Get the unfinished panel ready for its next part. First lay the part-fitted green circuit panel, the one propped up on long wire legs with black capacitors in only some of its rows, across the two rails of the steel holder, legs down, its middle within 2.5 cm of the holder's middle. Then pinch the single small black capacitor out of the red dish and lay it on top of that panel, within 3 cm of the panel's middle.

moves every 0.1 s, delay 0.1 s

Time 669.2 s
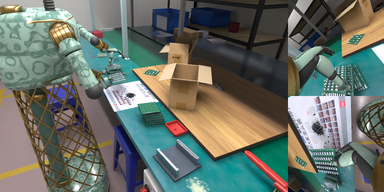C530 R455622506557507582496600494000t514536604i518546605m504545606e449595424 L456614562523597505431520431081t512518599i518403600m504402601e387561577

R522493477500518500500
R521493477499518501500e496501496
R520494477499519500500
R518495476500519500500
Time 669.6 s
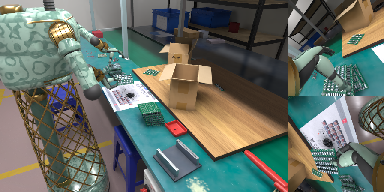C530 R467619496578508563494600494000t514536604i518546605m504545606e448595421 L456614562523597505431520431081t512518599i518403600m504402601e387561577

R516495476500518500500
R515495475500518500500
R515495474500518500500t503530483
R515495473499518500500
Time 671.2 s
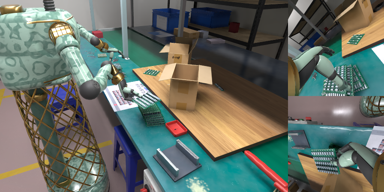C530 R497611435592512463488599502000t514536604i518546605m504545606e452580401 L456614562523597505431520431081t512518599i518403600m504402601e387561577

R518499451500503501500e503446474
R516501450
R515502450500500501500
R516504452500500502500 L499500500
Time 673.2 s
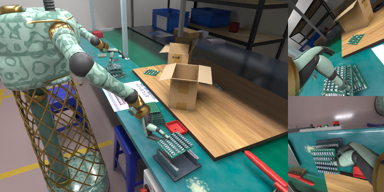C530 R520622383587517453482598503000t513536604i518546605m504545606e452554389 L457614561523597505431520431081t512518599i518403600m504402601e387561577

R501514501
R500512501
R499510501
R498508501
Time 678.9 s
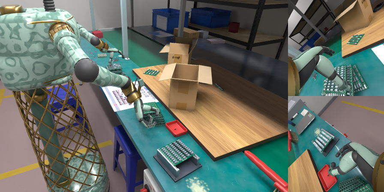C530 R514619408591542499471561426011t514523591i514556592m505537562e454559391 L457614561523597505431520431081t512518599i518403600m504402601e388561577

R518501498474475506500t500496498i501494498m500500499
R518502502477472506500t500494500i500498500m500499500
R516503505479471506500t500500499i500498499m500499500
R512505507481470507500t501508497i501494497m500500499
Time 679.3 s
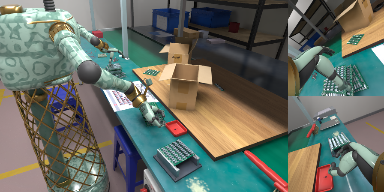C530 R522621409582554517502527404011t514521590i515553591m505536562e456561392 L457614561523597505431520431081t512518599i518403600m504402601e387561577

R509508509483470510500t501504500i500501500m500501500
R505508509484472511500t500503499i500497499
R501508508485475511500t500498502i499503502m500500501
R499507506488480510500t500499501
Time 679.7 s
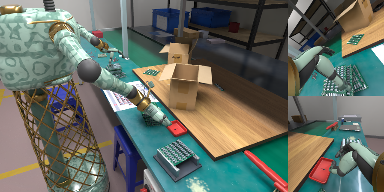C530 R525625413561572533542505409005t515526589i515551590m505537562e456560392 L456614561523597505431520431081t512518599i518403600m504402601e387561577

R499505504490485508500
R498503502494491505500
Ri500501500
hold
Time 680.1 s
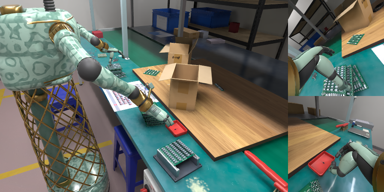C530 R525628414546582534558500419007t515525591i515553591m505536562e456558392 L457614561523597505431520431081t512518599i518403600m504402601e387561577

R499499500500500500500
hold
hold
R505506504500504500500
R511513508500507500500e509523516
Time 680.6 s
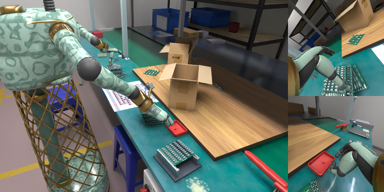C530 R525627414546582534559500419007t515525591i515553591m505536562e456558392 L456614561523597505431520431081t512518599i518403600m504402601e387561577

R516517510500509499500e510528522
R517519509500510499500
R513519508500508500500
R507519506499505500500
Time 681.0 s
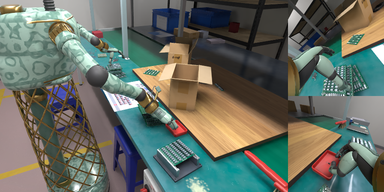C530 R533636418551582527546500411007t515525591i515553591m505536562e462571403 L457614561523597505431520431081t512518599i518403600m504402601e388561577

R503516503
R502511502
R500506501
hold
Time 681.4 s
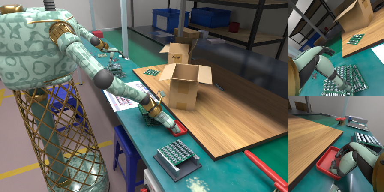C530 R535642419552582524544499410005t515527590i515553591m505536562e463575408 L456614561523597505431520431081t512518599i518403600m504402601e387561577

R499503500501500500500t499504500i500496500
hold
Ri500496500
Ri500496501
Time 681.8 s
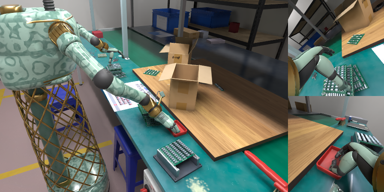C530 R535642420552582524544499410002t515529590i515550591m505536562e463575408 L456614562523597505431520431081t512518599i518403600m504402601e388561577

Rt499502501i500496501
Ri500496501
Rt500503501i501495500
Rt500503500
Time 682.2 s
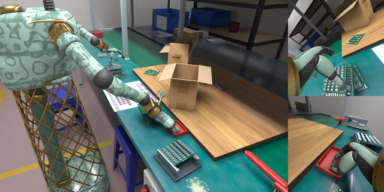C530 R535642420552582525544499410000t515531590i516546592m505536562e463575408 L456614561523597505431520431081t512518599i518403600m504402601e388561577

Rt499501500i500499500
Rt499501498i500498498
Rt500503498i501496497m500500497
Ri501496498
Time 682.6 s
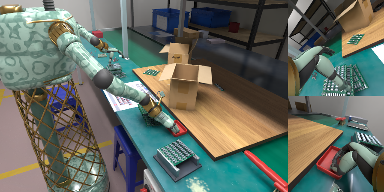C530 R535642420552582525544499410000t515532590i516544592m505536562e463575408 L456614562523597505431520431081t512518599i518403600m504402601e388561577

R499500499
R499496499m500500497
R499491500
R498487500t500502499i500498499m500500497
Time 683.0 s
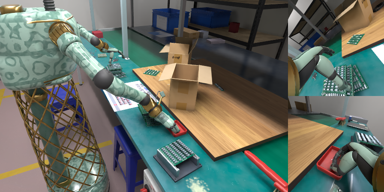C530 R535642419551582525544500410000t515532590i517543591m505537559e463574408 L457614561523597505431520431081t512518599i518403600m504402601e388561577

R498484500i500499499
R498481500
R498484500
Ri500498499m500500501
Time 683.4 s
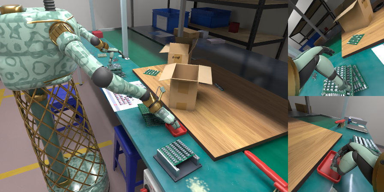C530 R535635419552582525544500410000t515532590i516543591m505537556e463570404 L456614561523597505431520431081t512518599i518403600m504402601e387561577

R499498501
hold
hold
R497489492500501500500
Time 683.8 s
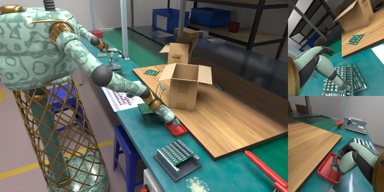C530 R535633419552582525544500410000t515533590i516543591m505536557e463569403 L457614561523597505431520431081t512518599i518403600m504402601e387561577

R495478483500502500500
R493472476500503500500
R492471471500503500500
R491477464500504500500
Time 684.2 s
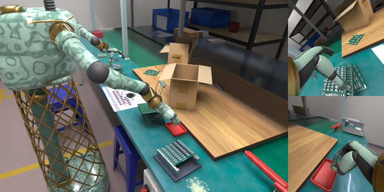C530 R534625413552582523541500409000t515533590i516543591m505536557e460563397 L457614561523597505431520431081t512518599i518403600m504402601e387561577

R490486459500505500500
R489494456500505500500
R489500456500505500500
R490503459500505500500
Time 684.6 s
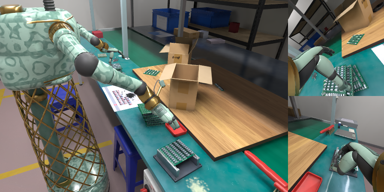C530 R530618395553582520535500406000t515533590i516543591m505536557e455553390 L456614561523597505431520431081t512518599i518403600m504402601e387561577

R491504465499505500500
R492504472499504500500
R494503479500503499500
R496502489
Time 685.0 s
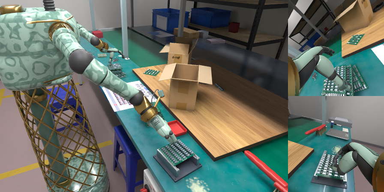C530 R526620377555582516528500404000t515533590i516543591m505536557e452550388 L457614561523597505431520431081t512518599i518403600m504402601e387561577

hold
hold
hold
hold
R503507503
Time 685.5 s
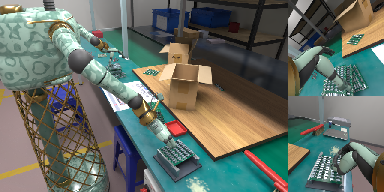C530 R525621376555582516527500404000t515533590i516543591m505536557e452550388 L456614561523597505431520431081t512518599i518403600m504402601e387561577

R507514505499500501500
R508516505
R506516505e506520509
R503513503
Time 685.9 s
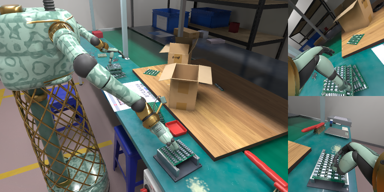C530 R528626377555582515527500404000t515533590i516543591m505536557e455556391 L456614561523597505431520431081t512518599i518403600m504402601e387561577

R499510501t500501500i500501500m500500502
R499504501t500499500i500502500
Rt500498501i500503501
Rt499496500i499504500m500500502
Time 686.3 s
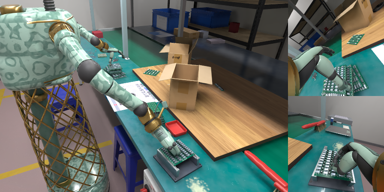C530 R529631378555582515527500404000t515533590i516544591m505536558e456560393 L456614561523597505431520431081t512518599i518403600m504402601e387561577

Rt500493501i499508500m500500502
R498500500t500495501
Rm500500502
Rt500499500m500500502
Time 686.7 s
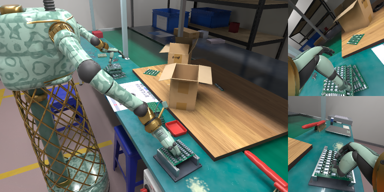C530 R529631378555582515527500404004t515527590i515552591m505536561e456561393 L457614561523597505431520431081t512518599i518403600m504402601e387561577

Rt499499500
hold
hold
hold
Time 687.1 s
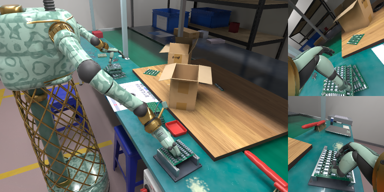C530 R529631378555582515527500404005t515527590i515553592m505536562e456561393 L456614561523597505431520431081t512518599i518403600m504402601e387561577

R498492501
R497485502500500499500
R493479504501500499500
R489475506t500495500i499504500
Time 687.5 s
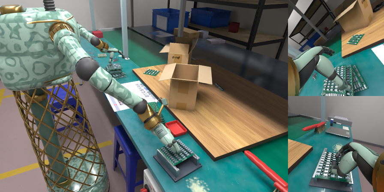C530 R528625379555582516527500404006t514526590i515553592m505536562e454555390 L457614561523597505431520431081t512518599i518403600m504402601e387561577

R483472509t499491500i498511500
R478471511t499491500
R477473512t499493501i499507500
R479475512t500496500
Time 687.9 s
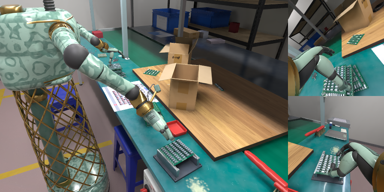C530 R520613383555582516527500404020t514518591i513563592m505536562e448543386 L456614561523597505431520431081t512518599i518403600m504402601e387561577

R482479510t500498500
R485483508
R491490504
hold
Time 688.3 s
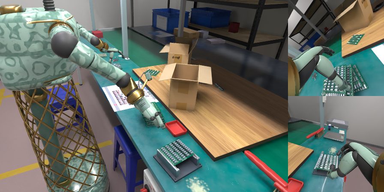C530 R514606386555582516527500404022t514516591i513563592m505536562e444537384 L456614561523597505431520431081t512518599i518403600m504402601e388561577

R499500501
hold
hold
hold
hold
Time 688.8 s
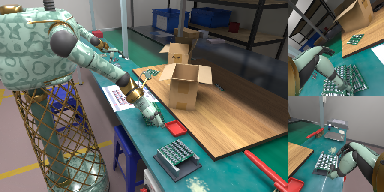C530 R514606386555582516527500404022t514516591i513563592m505536562e444537384 L457614561523597505431520431081t512518599i518403600m504402601e388561577

hold
hold
hold
hold
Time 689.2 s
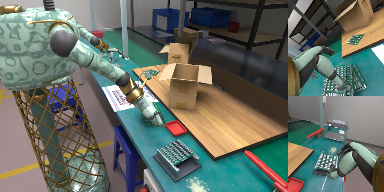C530 R514605386555582516527500404022t514516591i513563592m505536562e444537384 L456614561523597505431520431081t512518599i518403600m504402601e387561577

hold
hold
hold
hold
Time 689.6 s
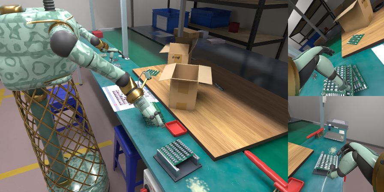C530 R514605386555582516527500404022t514516591i513563592m505536562e444537384 L456614561523597505431520431081t512518599i518403600m504402601e388561577

done
